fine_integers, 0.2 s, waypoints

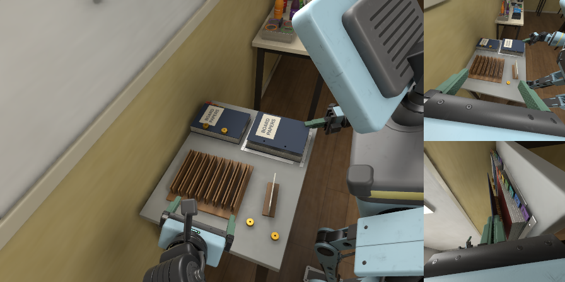R 270 -346 64, 88 46 -6, -1 -12 -99, 2. L 437 249 333, 16 -83 -54, -98 -6 -20, 110. Base. Camera 282 510 900, 28 -60 -75, -93 -36 -6
26987,-34639,6388,-15052,8092,-9018,233,43702,24866,33298,16448,-17148,10966,11000,0,0,0

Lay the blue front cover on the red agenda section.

26985,-34636,5483,-15013,8088,-9073,0,43695,24879,33293,16447,-17147,10967,11000,-5,19,0
